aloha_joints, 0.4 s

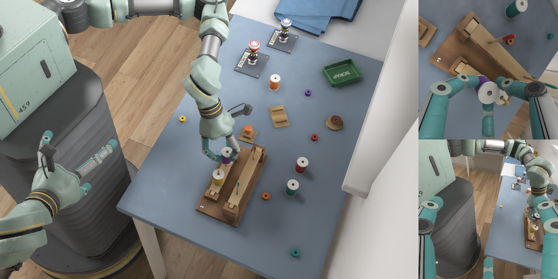R joints 60 38 -25 116 -87 107 -128, 355 -88 346, -32 84 -45, 91 14 -39, 142, tips 0 -82 147, 71 41 147, -71 41 147. L joints 82 50 -88 116 -143 88 34, 538 211 105, 41 -9 -91, 90 -14 42, 28, tips 0 20 145, 21 -12 146, -19 -11 146. Torso joints 323. Camera 844 -335 1184, -29 44 -85, 83 56 0
[1.431, 0.865, -1.536, 2.020, -2.495, 1.540, 0.593, 0.20, 0.000, 0.020, 0.145, 0.021, -0.012, 0.146, -0.019, -0.011, 0.146, 1.049, 0.662, -0.435, 2.020, -1.520, 1.863, -2.236, 1.00, 0.000, -0.082, 0.147, 0.071, 0.041, 0.147, -0.071, 0.041, 0.147, 0.323]

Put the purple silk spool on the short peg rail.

[1.352, 0.857, -1.549, 1.997, -2.553, 1.479, 0.624, 0.09, 0.000, 0.018, 0.144, 0.008, -0.009, 0.141, -0.007, -0.009, 0.142, 1.049, 0.662, -0.434, 2.020, -1.520, 1.863, -2.235, 1.00, 0.000, -0.082, 0.147, 0.071, 0.041, 0.147, -0.071, 0.041, 0.147, 0.323]
